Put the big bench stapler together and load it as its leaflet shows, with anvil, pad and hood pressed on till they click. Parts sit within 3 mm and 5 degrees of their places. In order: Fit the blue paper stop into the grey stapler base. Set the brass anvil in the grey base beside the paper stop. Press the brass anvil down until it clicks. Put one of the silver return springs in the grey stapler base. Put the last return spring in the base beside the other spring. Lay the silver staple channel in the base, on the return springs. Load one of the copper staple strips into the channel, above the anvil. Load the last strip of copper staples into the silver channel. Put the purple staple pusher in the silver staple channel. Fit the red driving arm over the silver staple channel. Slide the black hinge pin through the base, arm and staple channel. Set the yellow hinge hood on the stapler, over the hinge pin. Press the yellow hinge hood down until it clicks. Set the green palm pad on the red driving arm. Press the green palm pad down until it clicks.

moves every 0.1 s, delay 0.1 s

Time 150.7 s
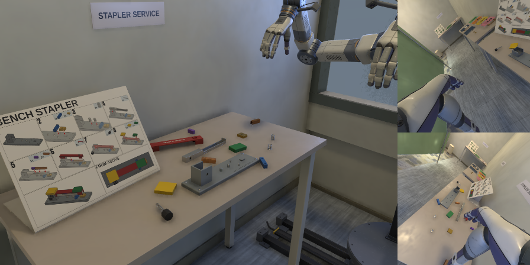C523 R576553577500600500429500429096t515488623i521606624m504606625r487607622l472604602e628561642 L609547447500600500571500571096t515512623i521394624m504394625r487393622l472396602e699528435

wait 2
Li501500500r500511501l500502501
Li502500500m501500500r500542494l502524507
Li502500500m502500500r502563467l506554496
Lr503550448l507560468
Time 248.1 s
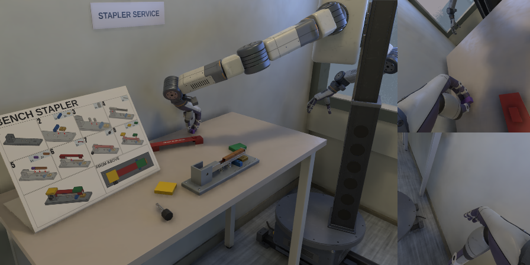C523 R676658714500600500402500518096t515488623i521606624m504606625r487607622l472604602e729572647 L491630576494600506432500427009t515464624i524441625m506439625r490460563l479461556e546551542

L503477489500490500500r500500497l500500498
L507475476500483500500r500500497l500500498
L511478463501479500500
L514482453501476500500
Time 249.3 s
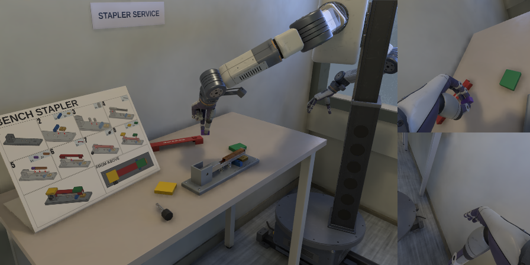C523 R676658714500600500402500518096t515488623i521606624m504606625r487607622l472604602e729572647 L505612525490600499518501402009t515464624i524441625m507440625r490459556l478458551e579525499

L516492445501473500500
L516493445500473500500
L515496446500474500500e521484494
L513501452501476500500e517493495
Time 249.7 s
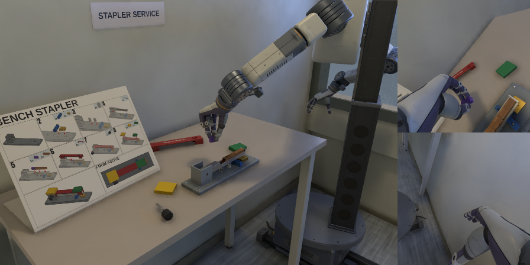C523 R676658714500600500402500518096t515488623i521606624m504606625r487607622l472604602e729572647 L512609502491600497554502416009t515464624i524441625m507440625r490457556l478458551e589514495

L511508460501479500500
L508513473500485500500
L504515486500490500500
L501513496500495500500
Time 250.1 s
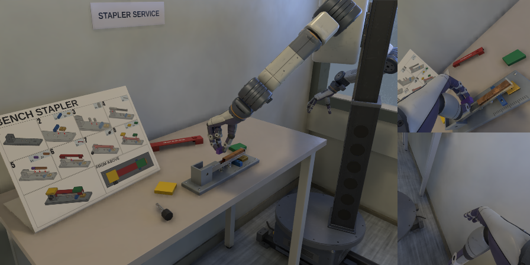C523 R676658714500600500402500518096t515488623i521606624m504606625r487607622l472604602e729572647 L516612487492600496574503433009t515464624i524441625m507440625r490457556l478458551e593512493

L500509500
L500505500
L500502500
hold
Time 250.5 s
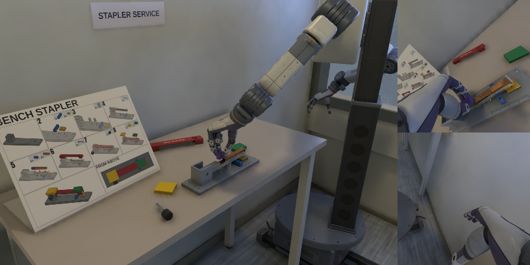C523 R676658714500600500402500518096t515488623i521606624m504606625r487607622l472604602e729572647 L516615487492600495576503436009t515464624i524441625m507440625r490457556l478458551e592514493

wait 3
L500501500499500500500
L500503500499500501500
L500504500499500501500
L500505500
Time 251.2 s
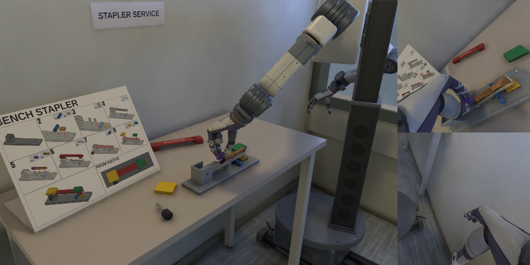C523 R676658714500600500402500518096t515488623i521606624m504606625r487607622l472604602e729572647 L516616487492600495576503435009t515464624i524441625m507440625r490457556l478458551e592514493

L500505500
L500506500
L500506500
L500506500
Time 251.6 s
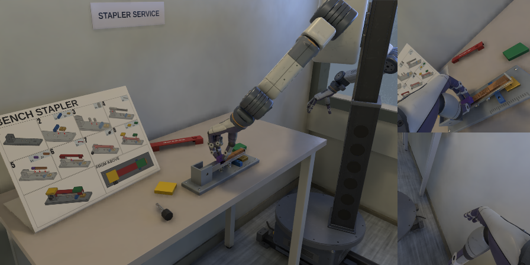C523 R676658714500600500402500518096t515488623i521606624m504606625r487607622l472604602e729572647 L516618487491599494576503435009t515464624i524441625m507440625r490457556l478458551e591515494

L500505500
L500505500
L500504500
hold
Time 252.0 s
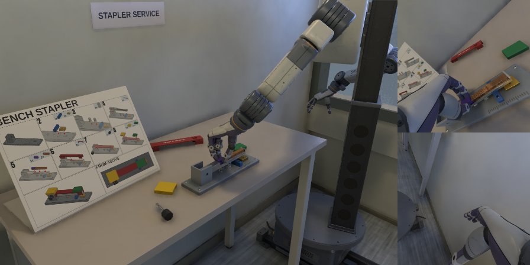C523 R676658714500600500402500518096t515488623i521606624m504606625r487607622l472604602e729572647 L516620487491599494576503435009t515464624i524441625m507440625r490457556l478458551e590516494

hold
hold
Lt501495499i500503499m499502499
L500499500t500499500i500501500m500501500
L500498500t500502500i500498500m500498500
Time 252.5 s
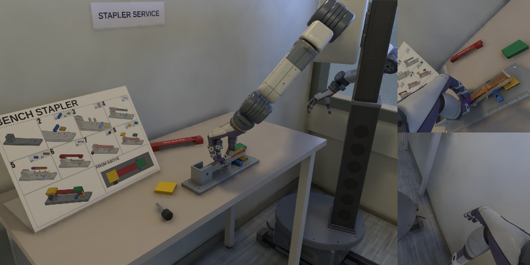C523 R676658714500600500402500518096t515488623i521606624m504606625r487607622l472604602e729572647 L516621487491599494576503435009t515465625i524441625m506440625r490457556l478458551e590517494

L500498500t500504500i500495500m501495500
L500494500t500511500i500489500m500489500r500501502l500501501
L499490499t500517500i500484500m500485500r500503503l501503503
L496484495501501498500r500502506l501502505
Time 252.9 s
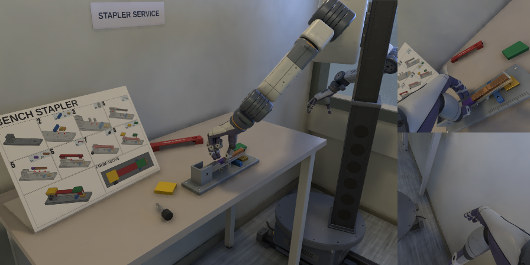C523 R676658714500600500402500518096t515488623i521606624m504606625r487607622l472604602e729572647 L516619487491599494576503435025t515473625i524433625m507432625r490458557l478459552e591516494

L491482491502502496500r500501504
L486486485504503494500t500502500l500500502
L484495483504503494500r500500502l500500502
L488504488503502496500
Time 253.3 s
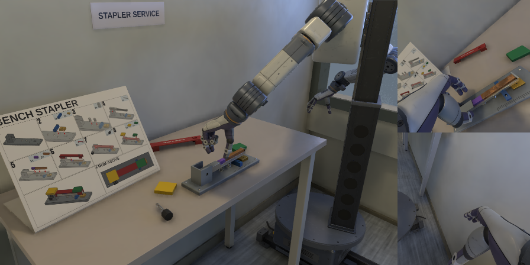C523 R677658714500600500402500518096t515488623i521606624m504606625r487607622l472604602e729572647 L512613482497600498574501433045t515483625i524423625m507423625r490460562l479461556e588516495

L495509495501501498500r500500502
L500508499r500500502l500500502
L501505500r500500502
Lr500500502
